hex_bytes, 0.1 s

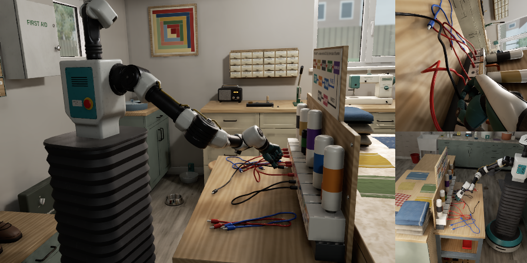R 346 506 1425, 52 84 -18, 32 0 95, 0, tips 17 39 106, 19 54 108, 7 45 63, -10 44 56, -22 42 51. Base. Camera 593, -1 22 98, 100 4 0

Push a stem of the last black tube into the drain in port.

7F780D7FA7F680C7FCFFF7F37DA8337F382683480080D7F28008008007FA80E7F1800800800
